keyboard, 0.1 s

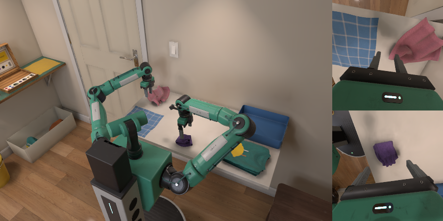R 62 1073 1132, 5 100 -3, 46 0 89, 108. L -183 1062 1521, -1 100 1, 52 -1 85, 41. Base. Camera 1952, -3 63 78, 100 5 0

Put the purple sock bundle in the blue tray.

R> a5 f13 w1 q4
